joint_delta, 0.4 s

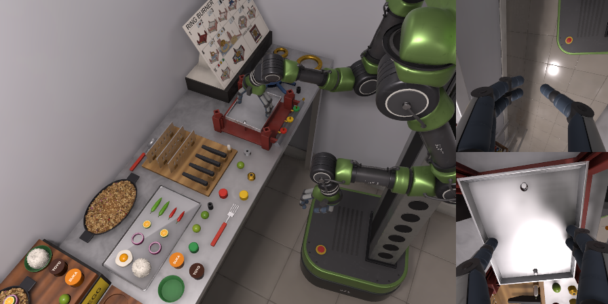R joints -23 3 110 -23 -78 -147, 516 -90 933, 3 -1 -100, -98 22 -4, 113, tips 0 -66 147, 12 63 148, -12 64 148. L joints 2 -39 128 -6 -107 -11, 227 232 830, 36 -2 -93, -92 15 -35, 26, tips 0 22 145, 12 -21 146, -12 -21 146. Torso joints 685. Base. Camera 212 880 2011, 25 -54 -80, -95 -30 -9

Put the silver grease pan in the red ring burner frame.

R501510522501476487514t500467483i500525490m500522491 L500500499500501500500t500500500i500499500m500499500 B500500500
